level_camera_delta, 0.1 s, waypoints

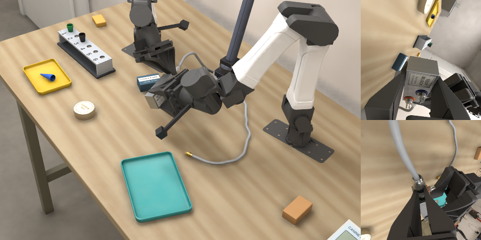R -16 877 1244, 31 82 -48, 70 -54 -47, 11. L -61 904 1157, -64 30 71, -36 -93 6, 45. Camera 1013, 1 65 76, 100 -1 0

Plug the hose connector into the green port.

R500500500499500500491 L500500501501500499490
